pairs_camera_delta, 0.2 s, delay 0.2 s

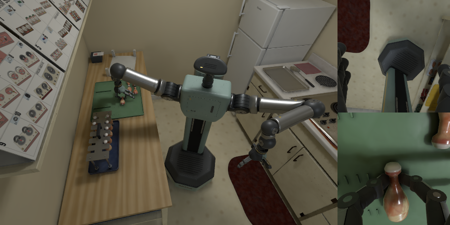R -414 -126 1575, 2 67 74, 98 -14 10, 10, tips 0 -14 145, 23 103 129, 0 13 147, -23 103 129. L 491 302 1055, -1 67 74, -97 18 -18, 126, tips 0 76 145, 23 -74 147, 0 -74 147, -23 -74 147. Base. Camera 1106, 1 -68 -74

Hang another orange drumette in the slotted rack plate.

R: position x=+0 y=-4 z=-6 grip=-10 thumb thumb_x=+0 thumb_y=+4 thumb_z=-2 index index_x=+0 index_y=-9 index_z=+8 middle middle_x=+0 middle_y=-7 middle_z=-3 ring ring_x=+0 ring_y=-8 ring_z=+7 | L: position x=+0 y=+0 z=+0 | base forward=+0 left=+0 turn_left=+0.0
